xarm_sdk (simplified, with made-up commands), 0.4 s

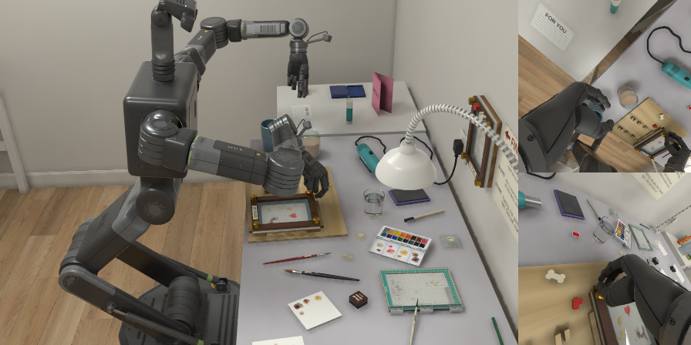R 448 -14 52, 0 0 -100, 80 -61 0, 0, tips 22 46 119, 24 62 125, 5 60 123, -10 41 61, -21 40 54. L 422 401 201, -9 -88 -47, -5 -46 88, 23, tips 15 -27 124, 24 -66 125, 6 -66 125, -10 -40 66, -21 -39 59. Base. Camera 380 -1607 1117, -5 85 -53, 100 3 -5
right.set_servo_cartesian([448.3, -14.4, 51.5, 179.9, 0.1, 52.8])
right.set_gripper_position(0)
right.move_thumb(21.9, 46.3, 118.6)
right.move_index(23.7, 62.1, 124.5)
right.move_middle(5.1, 60.2, 123.4)
right.move_ring(-10.3, 41.3, 60.6)
right.move_little(-21.4, 40.0, 54.5)
left.set_servo_cartesian([421.9, 401.5, 201.0, 117.8, 0.0, -6.0])
left.set_gripper_position(208)
left.move_thumb(15.1, -27.5, 124.2)
left.move_index(23.6, -65.9, 125.5)
left.move_middle(6.2, -65.9, 125.4)
left.move_ring(-9.7, -40.0, 65.8)
left.move_little(-21.1, -39.4, 59.2)
base.move(0.0, 0.0, 0.0)

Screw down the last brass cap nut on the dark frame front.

right.set_servo_cartesian([446.1, -13.3, 51.8, 180.1, 0.2, 53.1])
right.set_gripper_position(404)
right.move_thumb(10.5, 8.7, 124.6)
right.move_index(24.5, 69.6, 125.1)
right.move_middle(6.6, 71.0, 125.3)
right.move_ring(-10.3, 40.7, 65.1)
right.move_little(-21.0, 38.6, 59.1)
left.set_servo_cartesian([421.2, 401.3, 201.4, 117.8, 0.0, -6.0])
left.move_thumb(15.3, -27.1, 124.2)
left.move_middle(6.2, -66.0, 125.5)
left.move_little(-21.7, -39.5, 58.6)
